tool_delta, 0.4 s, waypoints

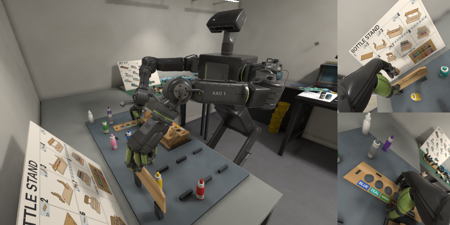R -206 463 858, 0 100 0, -53 0 85, 41, tips 15 7 117, 15 83 114, 6 44 74, -10 40 66, -21 39 60. L -74 320 350, 0 100 0, 81 0 59, 24, tips 15 -27 124, 23 -66 125, 7 -67 125, -9 -41 66, -21 -39 60. Base. Camera 1283, -1 42 91, 100 1 0

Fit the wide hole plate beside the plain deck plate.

R499500504499500500481t501513497i501489498m500500497r500500497l500500498 L500500499500500500501t500500500i500499500m500500500l500501499 B500500500
